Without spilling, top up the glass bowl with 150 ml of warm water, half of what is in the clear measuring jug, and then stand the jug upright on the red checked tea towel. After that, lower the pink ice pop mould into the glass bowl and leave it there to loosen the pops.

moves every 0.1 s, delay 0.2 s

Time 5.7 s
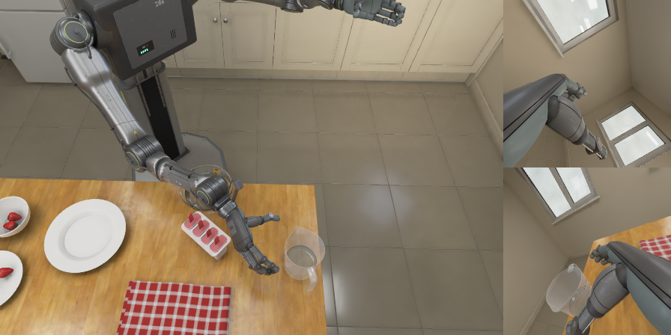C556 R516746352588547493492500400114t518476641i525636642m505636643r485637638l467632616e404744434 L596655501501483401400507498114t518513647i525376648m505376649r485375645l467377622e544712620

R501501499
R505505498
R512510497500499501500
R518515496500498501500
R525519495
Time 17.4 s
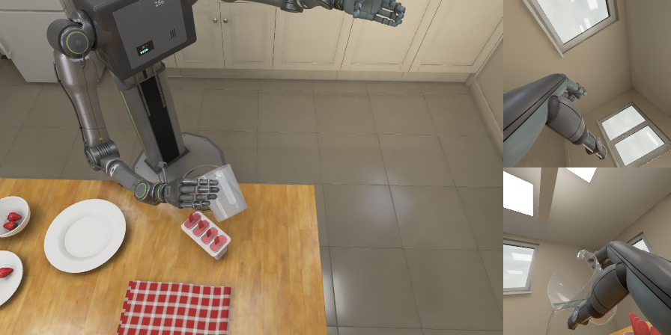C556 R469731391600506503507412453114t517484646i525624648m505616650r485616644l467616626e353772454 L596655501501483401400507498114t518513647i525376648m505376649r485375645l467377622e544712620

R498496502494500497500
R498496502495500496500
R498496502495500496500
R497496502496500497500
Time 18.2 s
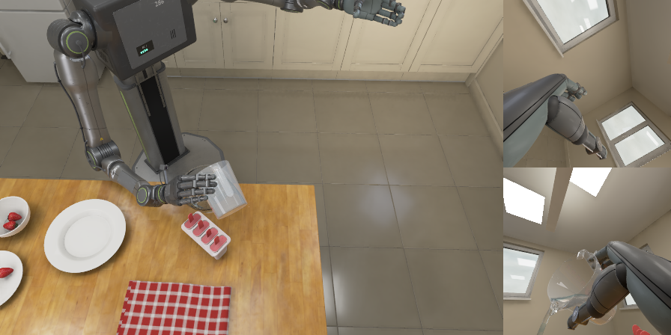C556 R468729393600500502501407463114t517484646i525624648m505616650r485616644l467616626e354772453 L596655501501483401400507498114t518513647i525376648m505376649r485375645l467377622e544712620

R499498500499500499500
R498498501
hold
hold
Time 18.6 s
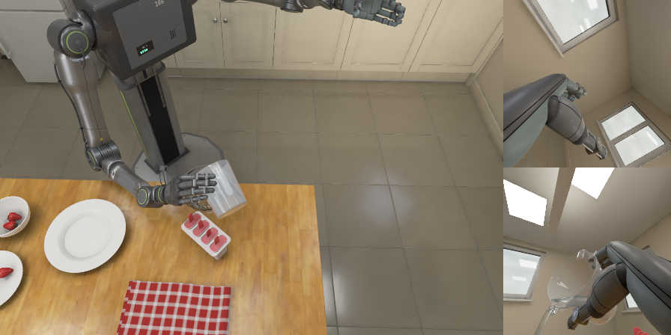C556 R468729393600499503500407464114t517484646i525624648m505616650r485616644l467616626e355772453 L596655501501483401400507498114t518513647i525376648m505376649r485375645l467377622e544712620

hold
hold
hold
R499499500500500500500
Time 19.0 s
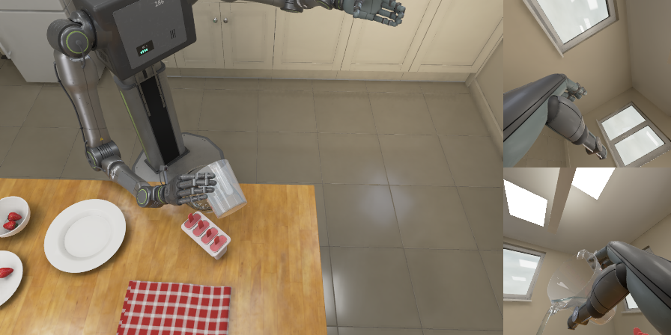C556 R468729393600499503500406465114t517484646i525624648m505616650r485616644l467616626e354772453 L596655501501483401400507498114t518513647i525376648m505376649r485375645l467377622e544712620

hold
R499499500501500501500
R499500499503500502500
R499502498506500503500
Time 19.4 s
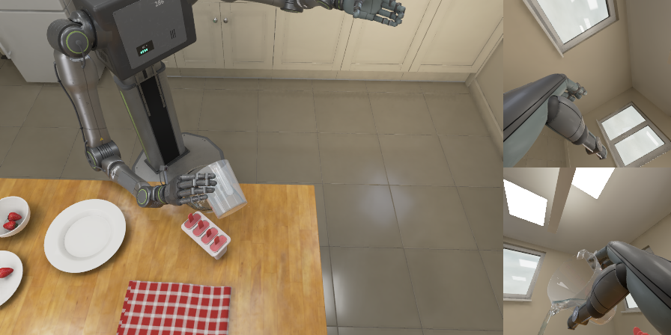C556 R468729393600499503501407464114t517484646i525624648m505616650r485616644l467616626e355772453 L596655501501483401400507498114t518513647i525376648m505376649r485375645l467377622e544712620

R500503497508500504500
R501503496510500505500
R501502496511500506500
R502501495512500506500
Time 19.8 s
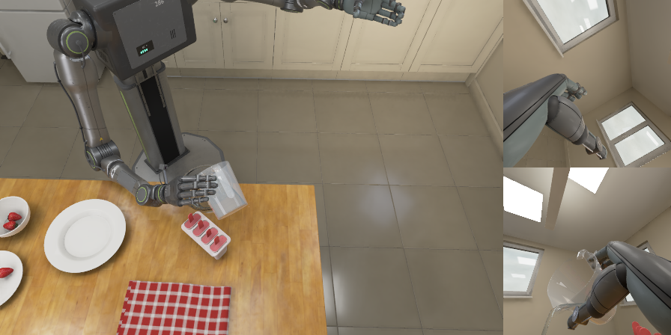C556 R469730392600504503505409458114t517484646i525624648m505616650r485616644l467616626e354772454 L596655501501483401400507498114t518513647i525376648m505376649r485375645l467377622e544712620

R502499495511501506500
R502497496510501506500
R502496496509501505500
R501495496508500504500
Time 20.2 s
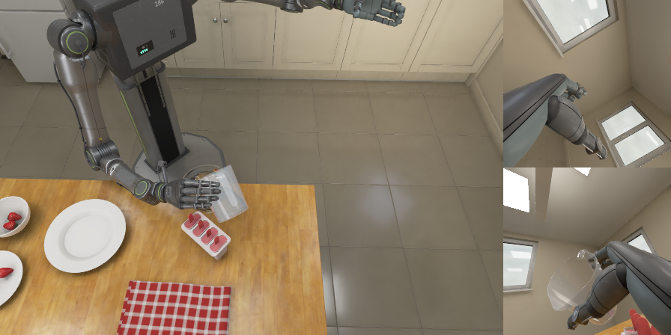C556 R470732391599511504511417446114t517484646i525624648m505616650r485616644l467616626e353772454 L596655501501483401400507498114t518513647i525376648m505376649r485375645l467377622e544712620

R501495497507500503500
R500495498505500502500
R500496499
Rt502544502i499465505m500481500
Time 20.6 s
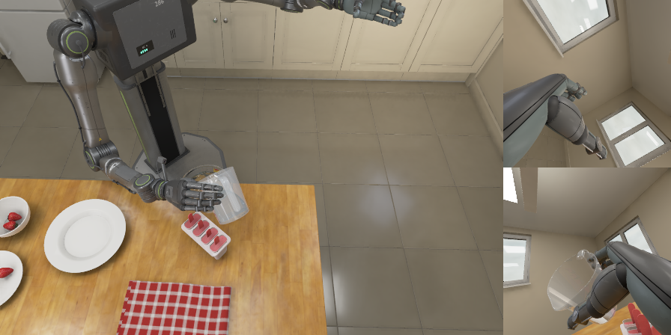C556 R471731389599516505516423438114t517484646i525624648m505616650r485616644l467616626e353772452 L596655501501483401400507498114t518513647i525376648m505376649r485375645l467377622e544712620

hold
hold
R498498500500500500500
hold
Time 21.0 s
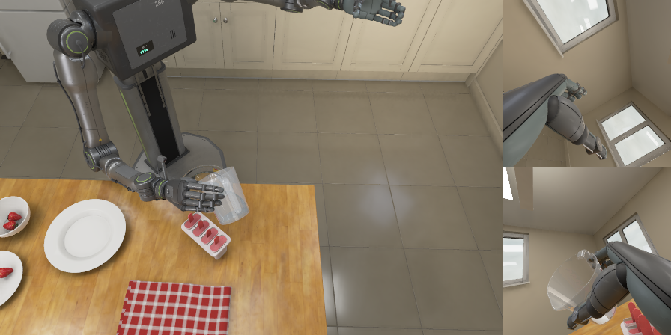C556 R471731389599516505516424437114t518484646i525624648m505616650r485616644l467616626e353772452 L596655501501483401400507498114t518513647i525376648m505376649r485375645l467377622e544712620

hold
R498498501
hold
R499498501
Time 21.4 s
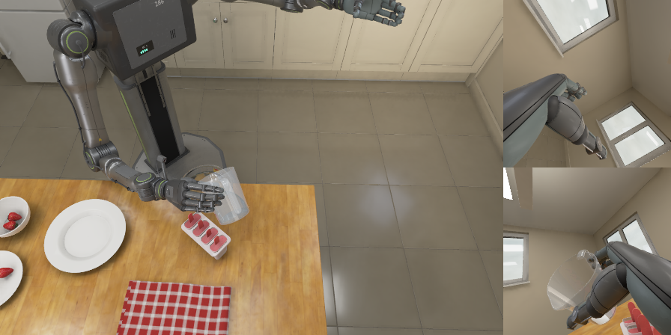C556 R471731389598517506516424437114t518484646i524624648m505616650r485616644l467616626e353771452 L596655501501483401400507498114t518513647i525376648m505376649r485375645l467377622e544712620

R500497500501500500500
R502496499502500501500t499544502
R504495498504501502500
R506494498505501503500
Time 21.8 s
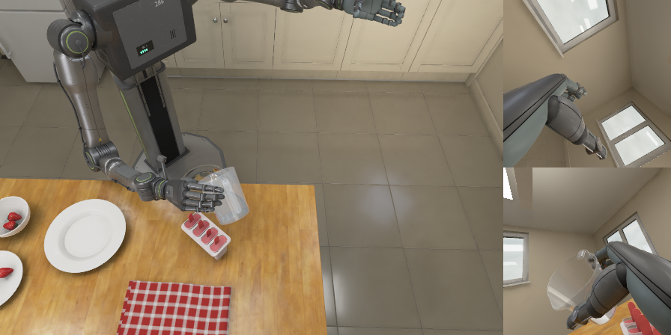C556 R472731389598517506517425436114t518484646i524624648m505616650r485616644l467616626e354771452 L596655501501483401400507498114t518513647i525376648m505376649r485375645l467377622e544712620

R508492497506501504500
R510490496507501505500
R511490494509501506500
R511490492511501507500
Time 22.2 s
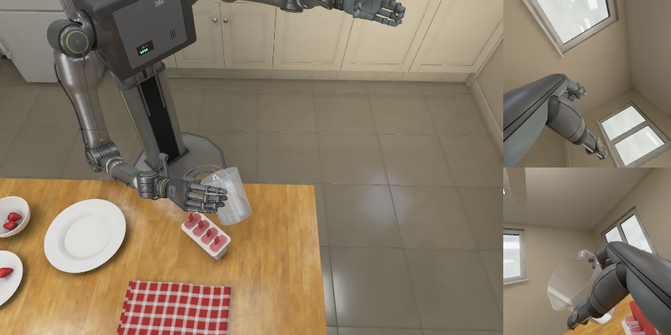C556 R474729388598521506519430431114t518484646i524624648m505616650r485616644l467616626e357770450 L596655501501483401400507498114t518513647i525376648m505376649r485375645l467377622e544712620

R512490490512501507500
R512489488514501508500
R512488485516501509500
R509485481517501509500
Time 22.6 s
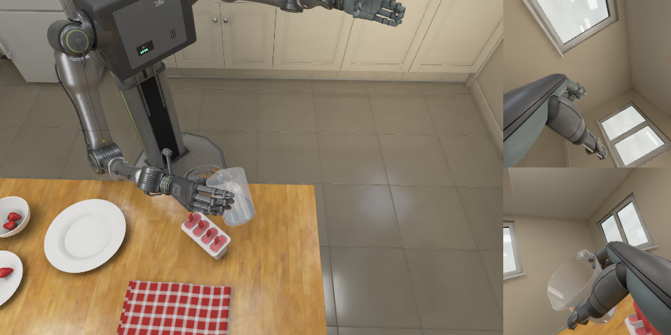C556 R478727386596527508524439424114t517484646i524624648m505616650r485616644l467616626e360768446 L596655501501483401400507498114t518513647i525376648m505376649r485375645l467377622e544712620

R504482476516502509500
R495477471514503507500
R487472465512504506500
R479467461510504505500
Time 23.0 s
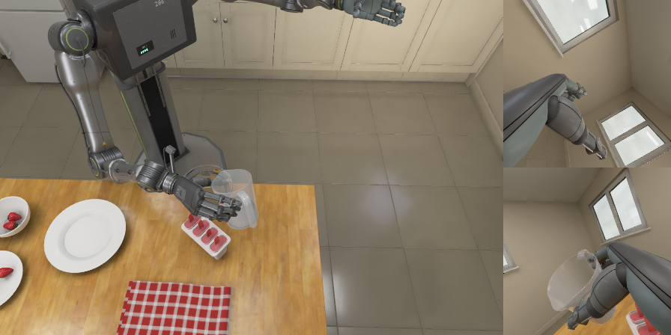C556 R482724380593535514529458414114t517484646i524624648m505616650r485616644l467616626e364762437 L596655501501483401400507498114t518513647i525376648m505376649r485375645l467377622e544712620

R473463457508504503500
R469460454506505502500
R467459453505506502500
R467461453505506502500
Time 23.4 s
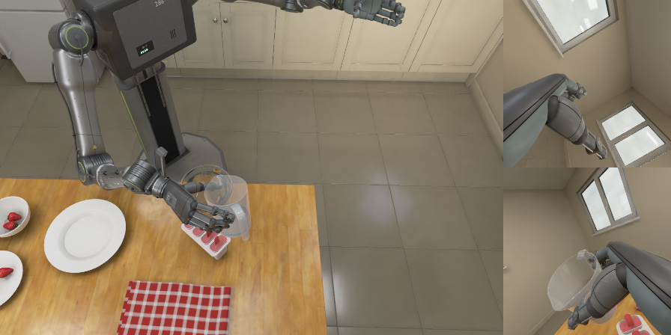C556 R476713365591539515527473408114t517485646i524624648m505616650r485616644l467616626e358747418 L596655501501483401400507498114t518513647i525376648m505376649r485375645l467377622e544712620

R468468454506506502500
R469479456506505502500
R470493457505505502500
R471509459505505502500
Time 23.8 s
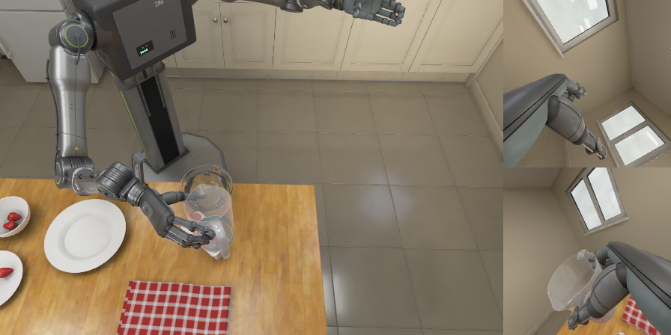C556 R466702351591540512522479405114t516485646i524624648m505616650r485616644l467616626e352736409 L595655501501483401400507498114t518513647i525376648m505376649r485375645l467377622e544712620

R472525461504505502500
R473538462504505502500
R473546463504505502500
R474549464505505501500
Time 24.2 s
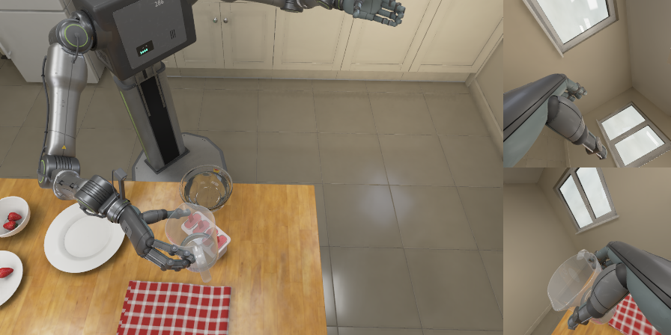C556 R457704337590542510518485403114t516485646i525624648m505616650r485616644l467616626e346729405 L595655501501483401400507498114t518513647i525376648m505376649r485375645l467377622e544712620

R474552464505505501500
R475552465504504502500
R475552465504504502500
R476551466504504502500
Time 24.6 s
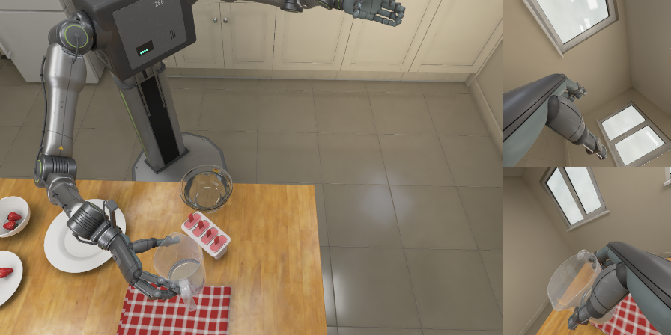C556 R448720324590543508513491401114t516485646i525624648m505616650r485616644l467616626e342731406 L595655500501483401400507498114t518513647i525376648m505376649r485375645l467377622e544712620

R477550468504505502500
R481547473503504501500
R484544479502504501500
R489539486502503501500
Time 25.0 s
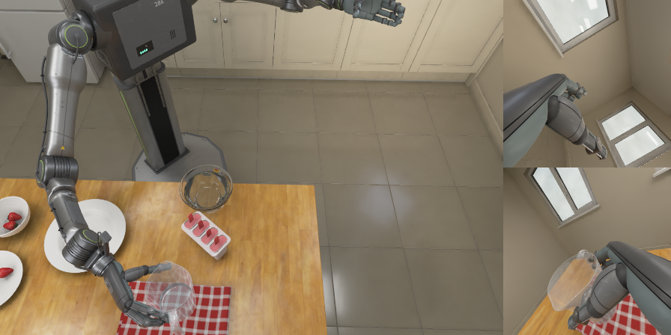C556 R441739312589545507509496400114t516485646i525624648m505616650r485616644l467616626e344731406 L595655500501483401400507498114t518513647i525376648m505376649r485375645l467377622e544712620

R493533492t502544502i500464505
R496524497
R497517499
R498510501
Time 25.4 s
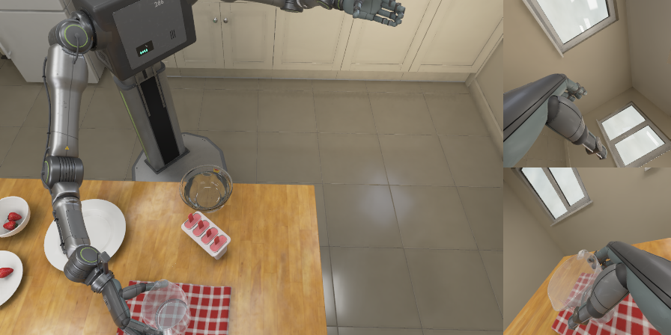C556 R436753306589545505506499400114t516485646i525624648m505616650r485616644l467616626e348731406 L595655500501483401400507498114t518513647i525376648m505376649r485375645l467377622e544712620

R499506501
R500502502
hold
hold
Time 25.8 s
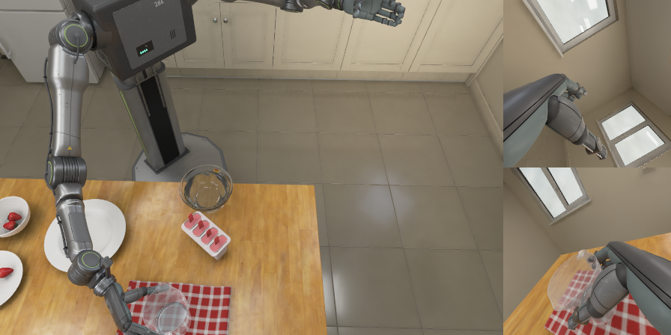C556 R436759305589546505506499400114t516485646i525624648m505616650r485616644l467616626e350732406 L595655500501483401400507498114t518513647i525376648m505376649r485375645l467377622e544712620

hold
hold
Rt502534504i499473505m500486500
Rt500511503i500491503m500495501
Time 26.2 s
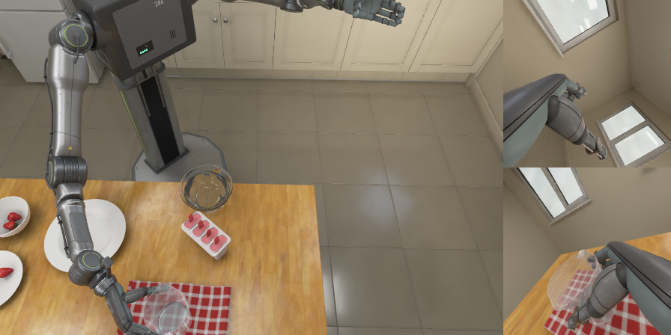C556 R436759305589546505506499400114t517485646i525624648m505616650r485616644l467616626e350732407 L595655500501483401400507498114t518513647i525376648m505376649r485375645l467377622e544712620

Rt499500500i500501500m500501500
Rt500501500r500501500l500501500
Rt500501501i500503499m500501500r500502500
Ri500502499m500501500r500502500l500501499
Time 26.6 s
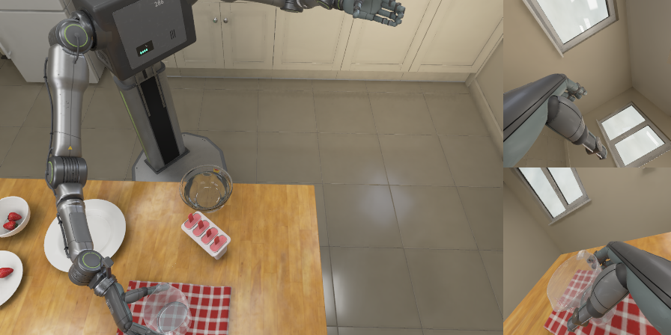C556 R436759305589546505506499400114t516482645i525624648m505617650r485616644l467616626e350732407 L595655500501483401400507498114t518513647i525376648m505376649r485375645l467377622e544712620

Rt500498499i500504498m500503500r500504500l500503498
Rt501496499i500509496m500509498r500508500l500507496
Rt502495497i501514491m500512495r500514496l499515492
Rt501495496i501516488m500513493r500514494l500514492
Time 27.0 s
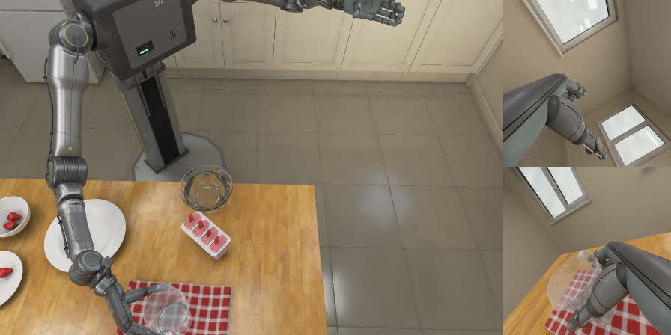C556 R436759305589546505506499400114t516480644i525625648m505620650r485620645l467615627e350732407 L595655500501483401400507498114t518513647i525376648m505376649r485375645l467377622e544712620

R499499501t499495495i500511491m500512493r500511493l499514490
Rt497497497i500504497m500508495r500508495l500508494
Rt499498498i500498501l500505496
Rt502499499i500496503l499505496
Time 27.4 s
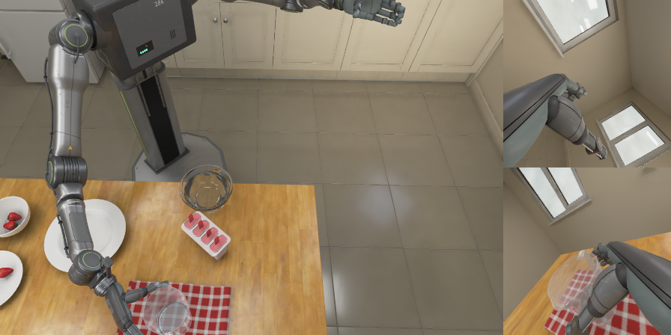C556 R436759305589546505506499400114t517475640i525641637m505635643r485635639l467629618e350732407 L595655501501483401400507498114t518513647i525376648m505376649r485375645l467377622e544712620

hold
Rt501500500l499505496
hold
hold
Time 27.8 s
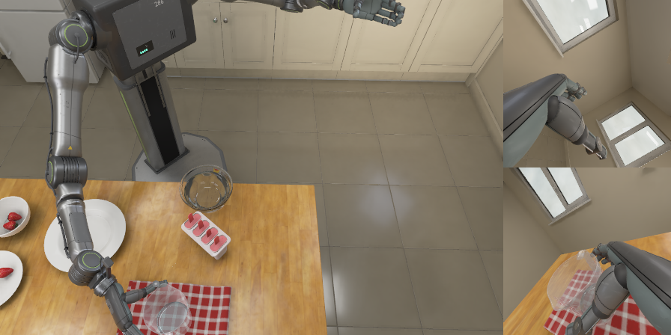C556 R436759305589546505506499400114t518473638i525639639m505639640r485639636l467632616e350732406 L595655500501483401400507498114t518513647i525376648m505376649r485375645l467377622e544712620

R497498502
R492495501
R485492501
R477487500
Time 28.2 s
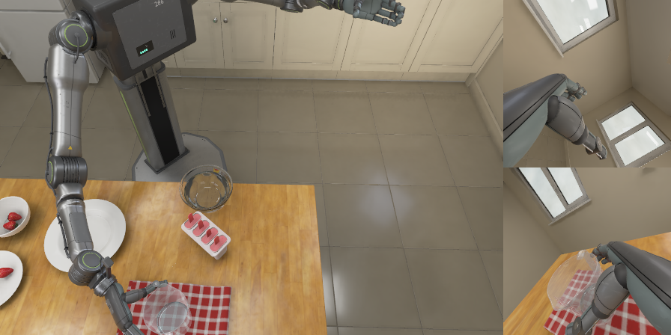C556 R436759305589546505506499400114t518473639i525638640m505639640r485639636l467636613e350732407 L595655500501483401400507498114t518513647i525376648m505376649r485375645l467377622e544712620

R470483500
R463480499
R461477499500499500500
R465475500500498501500
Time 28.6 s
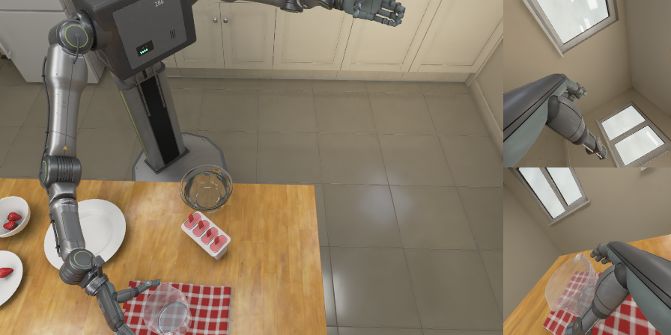C556 R430756305589546504505499400114t518473639i525638640m505639640r485639636l467636613e344732407 L595655500501483401400507498114t518513647i525376648m505376649r485375645l467377622e544712620

R473473503499496501500
R488469507497493502500
R501465512495491503500
R515458517493487505500
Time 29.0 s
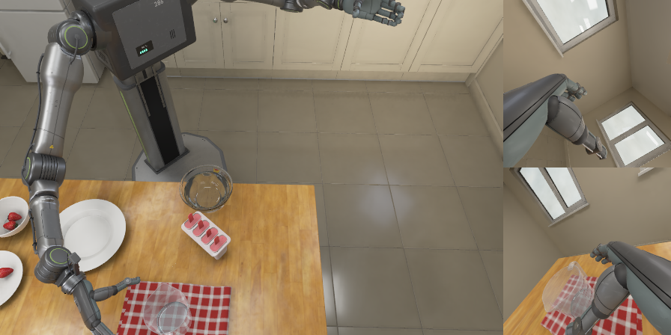C556 R417747305588547507508499400114t518473639i525638640m505639640r485639636l467636613e332727406 L595655500501483401400507498114t518513647i525376648m505376649r485375645l467377622e544712620

R524454522492485507500
R528450526490483508500
R529448529489482509500
R526449531488481509500
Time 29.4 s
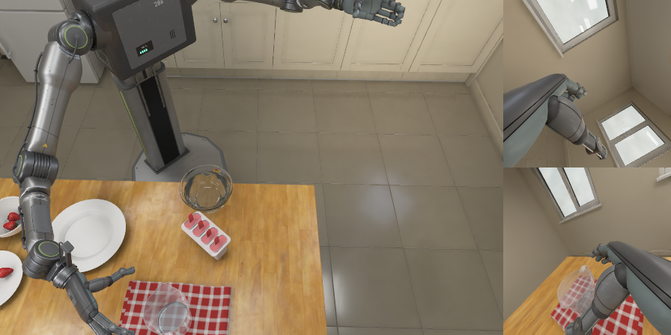C556 R422734311583553515523492403114t518473639i525638640m505639640r485639636l467636613e332721402 L595655500501483401400507498114t518513647i525376648m505376649r485375645l467377622e544712620

R523452531488482510500
R520460531487482510500
R517470531487483511500
R516482529487483510500
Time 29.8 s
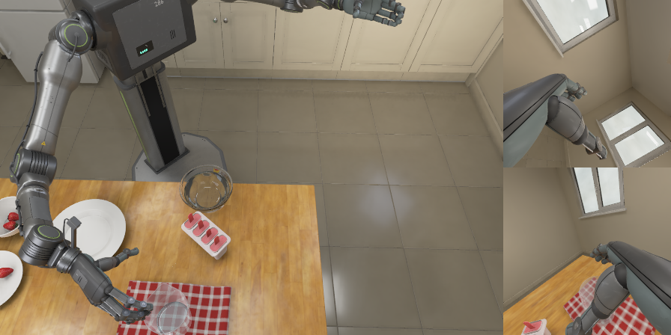C556 R430720320574563523541484410114t518473639i525638640m505639640r485639636l467636613e335716400 L595655500501483401400507498114t518513647i525376648m505376649r485375645l467377622e544712620

R515493528487483510500
R514504527487482510500
R513512526487482509500
R512515525487482509500
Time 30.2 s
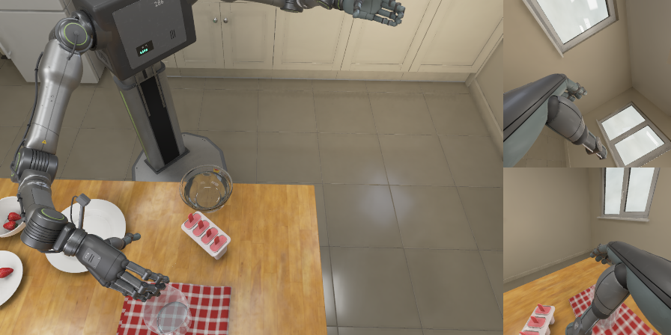C556 R436713331559577525563477425114t518473639i525638640m505639640r485639636l467636613e340713397 L595655501501483401400507498114t518513647i525376648m505376649r485375645l467377622e544712620

R512517525487482508500
R511517524486482508500
R511517524486482507500
R510516523487481507500
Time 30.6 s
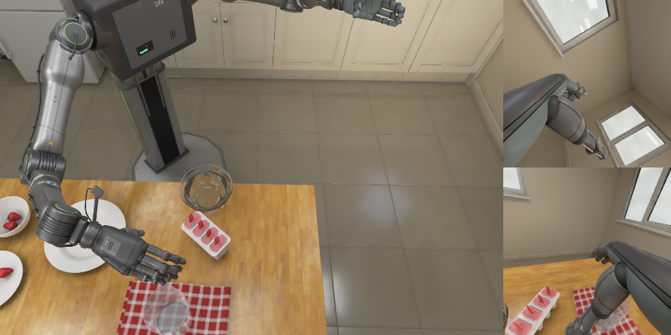C556 R440719339545586524579474444114t518473639i525638640m505639640r485639636l467636613e345716398 L595655500501483401400507498114t518513647i525376648m505376649r485375645l467377622e544712620

R510515523487481506500
R509514522487481506500
R508513522487481505500
R508512522487481505500
